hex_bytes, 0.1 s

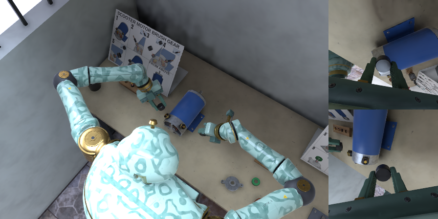R 108 1202 483, -45 83 33, 86 50 -11, 33. L -87 1225 630, 44 84 -33, 88 -33 34, 33. Base. Camera 2143, -5 89 44, 100 6 0

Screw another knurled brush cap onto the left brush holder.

81576489286F843744C997BE7F28017AE78F73CCAC800800800
